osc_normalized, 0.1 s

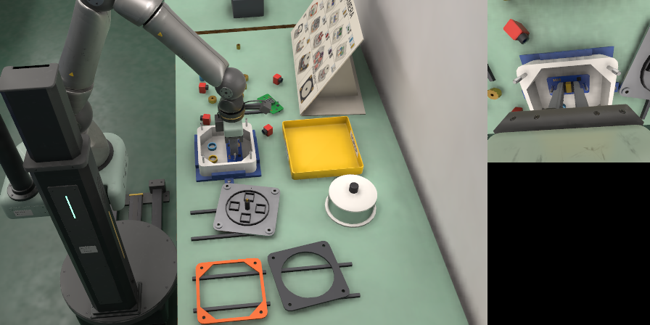R -31 -426 832, 0 0 -100, -100 0 0, 19. Base. Camera -1079 -398 1912, 67 -3 -74, -8 -100 -3

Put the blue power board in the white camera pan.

[-0.001, 0.001, -0.005, 0.000, 0.000, 0.000, 0.39, 0.000, 0.000, 0.000]
